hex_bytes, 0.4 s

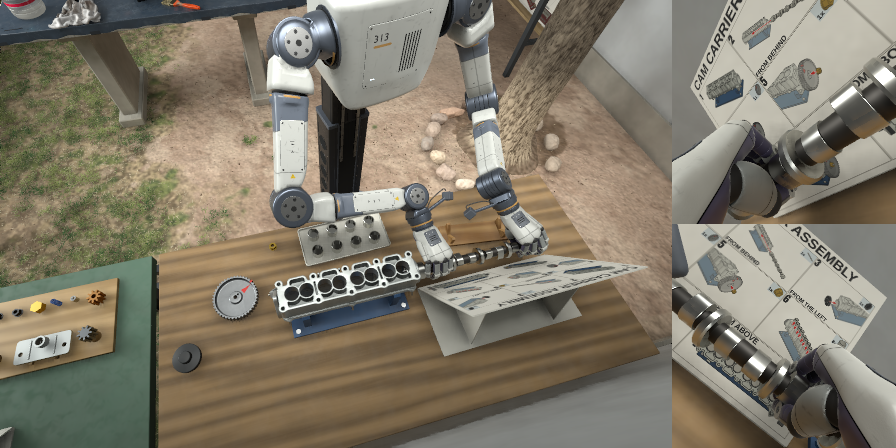R 297 879 347, 19 91 -36, 37 -41 -83, 0, tips 16 44 122, 21 56 124, 5 45 122, -13 51 122, -26 54 108. L 541 881 404, 38 89 -27, -40 41 82, 0, tips 16 -41 123, 20 -49 125, 5 -45 122, -12 -69 121, -27 -81 109. Base. Camera 950, 1 87 49, 100 -1 0

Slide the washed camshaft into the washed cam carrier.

7A87F97F2800800800FFD7F37FE80280080080080080080080080080080080080085B8157E1800800800FFF8008008008027F28078008008008008008007FE7E97F9800800800
